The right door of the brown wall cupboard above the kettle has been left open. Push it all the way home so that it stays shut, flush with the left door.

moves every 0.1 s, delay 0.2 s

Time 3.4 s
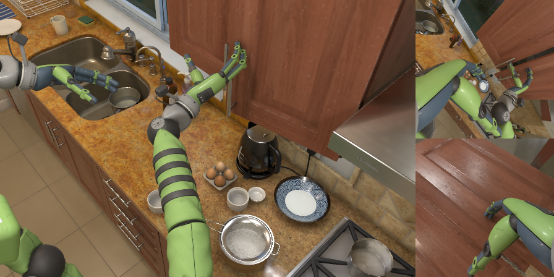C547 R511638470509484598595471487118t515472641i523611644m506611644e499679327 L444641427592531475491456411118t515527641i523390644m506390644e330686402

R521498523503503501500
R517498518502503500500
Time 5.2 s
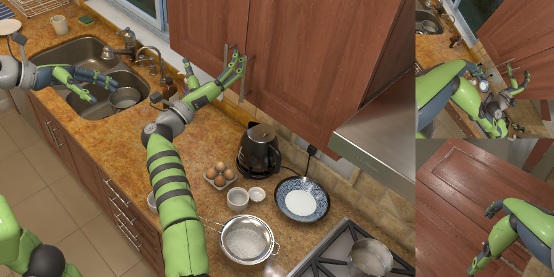C547 R503642457513480597594472481118t515472641i523611644m506611644e497675319 L444641427592531475491456411118t515527641i523390644m506390644e329686402

R495503484
hold
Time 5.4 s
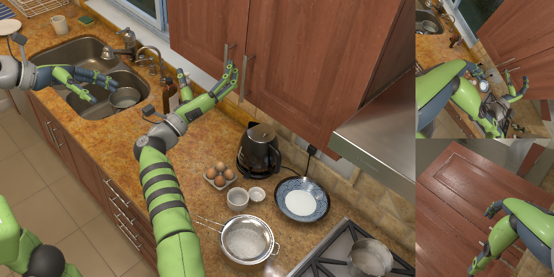C547 R501644451513480597594472481118t515472641i523611644m506611644e496673312 L444641427592531475491456411118t515527641i523390644m506390644e329686402

hold
hold
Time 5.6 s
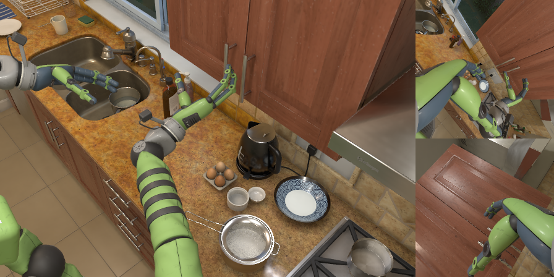C547 R501644450513480597594472481118t515472641i523611644m506611644e496673311 L444641427592531475491456411118t515527641i523390644m506390644e329686402

hold
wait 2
R500498497
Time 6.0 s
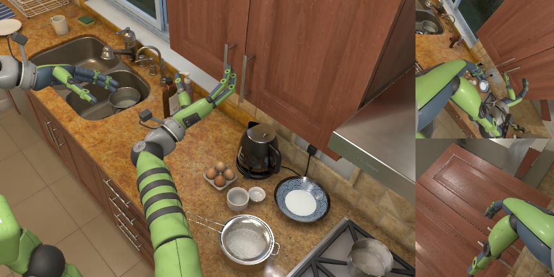C547 R501644450513480597594472481118t515472641i523611644m506611644e496673311 L444641427592531475491456411118t515527641i523390644m506390644e330686402

hold
hold
hold
